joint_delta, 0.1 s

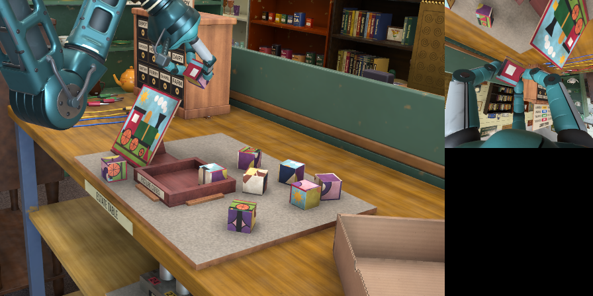R joints -47 16 131 -35 -112 -90, 416 292 222, 36 55 -75, -64 73 22, 32, tips 0 -44 153, 13 7 153, -12 7 153. Torso joints 682. Base. Camera 241 -718 406, 23 92 -33, 97 -22 4

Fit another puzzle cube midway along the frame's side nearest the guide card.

R493503512474499329485t500507499i499499500m503498499 B500500500
